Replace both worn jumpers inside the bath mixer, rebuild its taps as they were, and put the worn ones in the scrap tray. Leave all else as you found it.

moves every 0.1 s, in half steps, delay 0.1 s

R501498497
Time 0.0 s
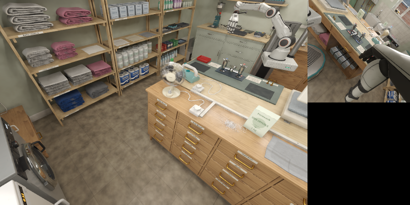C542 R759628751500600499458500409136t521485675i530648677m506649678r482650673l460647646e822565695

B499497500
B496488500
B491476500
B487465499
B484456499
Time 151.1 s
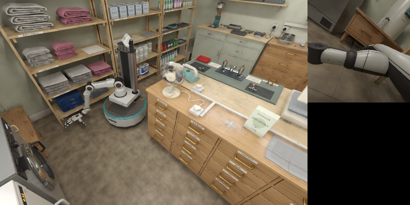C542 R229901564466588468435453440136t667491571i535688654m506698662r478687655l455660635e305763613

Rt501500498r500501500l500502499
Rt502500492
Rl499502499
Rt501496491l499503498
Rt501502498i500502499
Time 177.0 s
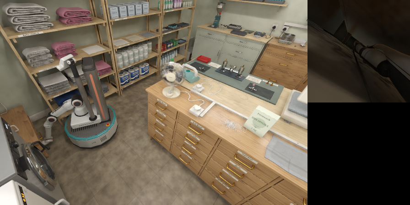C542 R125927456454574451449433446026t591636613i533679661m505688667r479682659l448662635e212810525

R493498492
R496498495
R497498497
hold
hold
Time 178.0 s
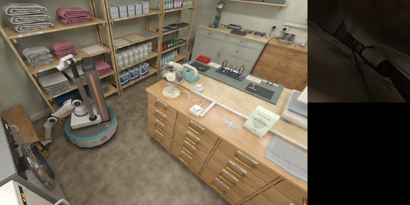C542 R123927455453574451449433447026t591636613i533679661m505688667r479682659l448662635e213812525

R497498499
R497496497
R495496493
R493498492
R495498493
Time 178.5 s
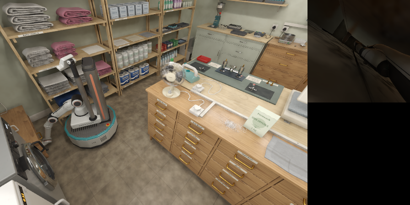C542 R122927454453574451449433447026t591636613i533679661m505688667r479682659l448662635e214813524

R496498495
hold
hold
hold
Rt500499501i500468507m501455503r501458506l503469510
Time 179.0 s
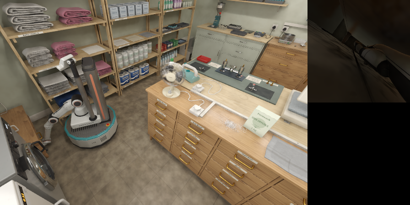C542 R121928453453574452449433447026t591636613i533679661m505688667r479682659l448662635e215814524

Ri499439492m501432491r502429492l506440500
Ri499442485l506442491
Rt500500501i500470482r501472486
Rt500501500m500493496r500493495
Rm501496498r500496498
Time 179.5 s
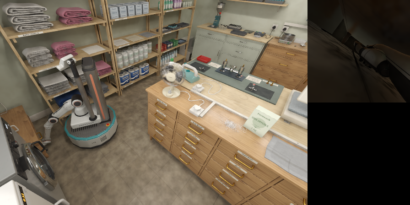C542 R121927453453574451449433447000t591635614i533614650m506622659r481613651l455598630e214814524

Rm501496498
Rm501496498
Rm500496499
hold
hold
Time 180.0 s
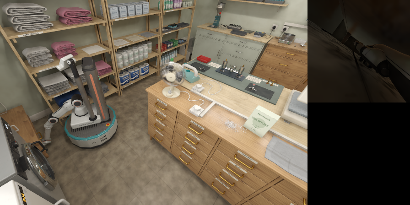C542 R121927453453574451449432447000t591636614i533614649m507620657r481612650l455598630e214814524

hold
Rm500497500
hold
Rm499497501
R506502504r501498500
R507502508
R509500511
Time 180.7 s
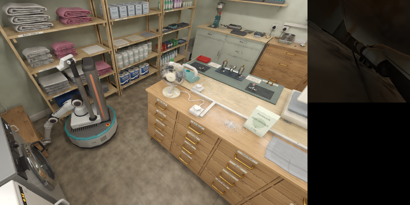C542 R121927453453574451449432447000t591636614i533614649m507620658r481611650l455598630e214813524

R513500516
R516500519
R516502519m501497500r499501501
R516502517m501498499
R516502517r499502500
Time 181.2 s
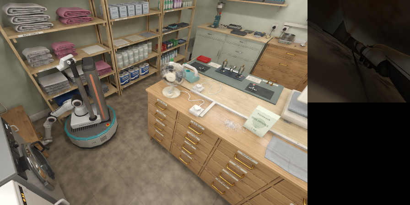C542 R124927457453574451449432447000t591636614i533614649m506619658r482610650l455598630e212810525

R516502517
R514502518
R514502518
R516500517
R516500519
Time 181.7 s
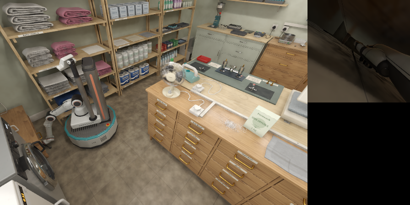C542 R128927461453574451449432447000t591636614i533614649m507619658r481611650l455598630e210807526

R514500518
R514502518
R516502517
R516502517
R513500516m499498500
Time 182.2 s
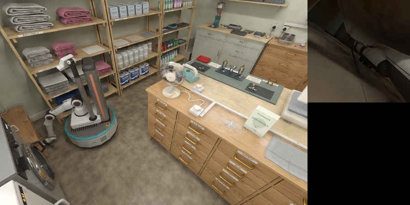C542 R132927466453574451449432447000t591636614i533614649m507619657r481611650l455598630e208804528

R512500514
R508500510
Rm500498500
hold
hold
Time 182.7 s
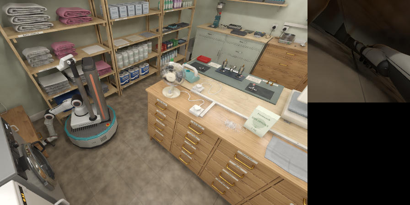C542 R134927468453574451449432447000t591636614i533614649m506620658r481611650l455598630e207803529

hold
hold
Rm501498500
hold
R503502501
R506502504
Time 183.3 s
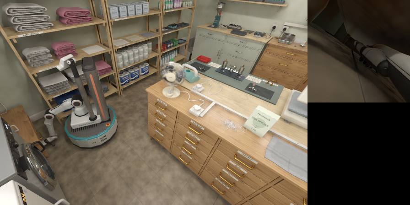C542 R134927469453574451449433447000t591636614i533614649m507620658r481611650l455598630e207803529

R511500511
R515500516
R518500518m500497499
R521500520
R520500522
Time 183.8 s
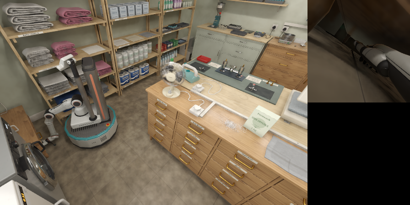C542 R137927471453574451449432447000t591636614i533614649m507620658r481612650l455598630e206802530

R519500520
R519500520m499497499
R520500522
R520500522
R519500520m500498500
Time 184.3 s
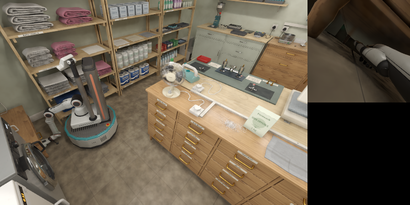C542 R143927477453574451449432447000t591636614i533614649m507619657r481612650l455598630e205800533

R519500520
R519500520
R519500520
R520500522m500499500
R518500517
